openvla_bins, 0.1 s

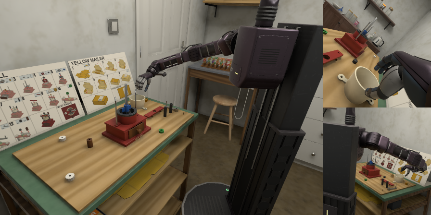R -112 -112 1170, -28 96 1, -42 -12 -90, 44, tips 13 11 104, 17 68 105, 3 68 105, -10 68 102, -23 70 92. Base. Camera 523, 5 -90 -43

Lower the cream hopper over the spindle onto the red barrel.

128 129 129 128 128 128 119 128 132 128 128 124 128 128 124 128 128 124 128 128 125 128 128 128 128
